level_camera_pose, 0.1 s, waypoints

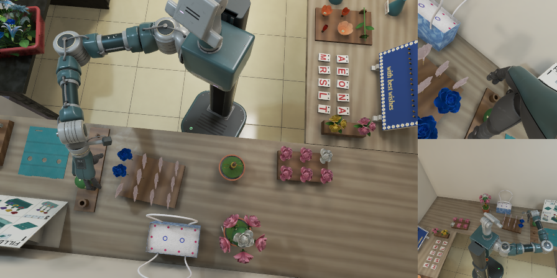R -415 1020 111, 2 100 2, -5 2 -100, 96, tips 15 -13 123, 24 106 124, 6 107 125, -10 40 66, -21 39 60. Base. Camera 1238, 0 97 22, 100 0 0
R396755278502600502495502400096t500500500i500500500m500500500r500500500l500500500 B500500500

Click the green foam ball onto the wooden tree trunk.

R382759277502600501491502400096t500502500i500501500 B499500500
